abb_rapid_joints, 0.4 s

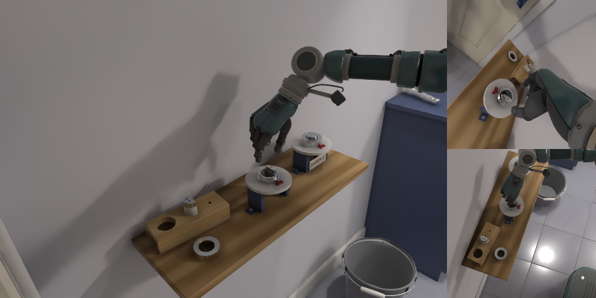R joints 89 41 -91 65 122 -65 -78, 662 -158 141, 22 0 -98, 0 100 0, 31, tips 15 15 124, 15 79 126, 6 43 74, -10 40 66, -21 39 59. Torso joints 709. Camera 153 362 573, 69 -52 -50, -63 -77 -7
MoveAbsJ [89.3,40.6,-91.1,64.8,121.9,-64.8,-77.9], vmax, fine, tool0;
g_MoveTo 30.8;
Set_thumb [15.4,15.3,124.3];
Set_index [15.1,78.8,125.6];
Set_middle [6.2,43.4,74.2];
Set_ring [-9.7,40.1,65.7];
Set_little [-21.0,39.2,59.3];
Set_torso [709.1];

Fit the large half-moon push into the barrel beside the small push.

MoveAbsJ [96.0,37.5,-101.1,73.1,111.7,-49.0,-40.1], vmax, fine, tool0;
g_MoveTo 31.0;
Set_thumb [15.5,15.0,124.3];
Set_index [15.2,78.9,125.6];
Set_middle [6.1,43.4,74.4];
Set_ring [-9.7,40.3,65.8];
Set_little [-20.7,39.2,59.2];
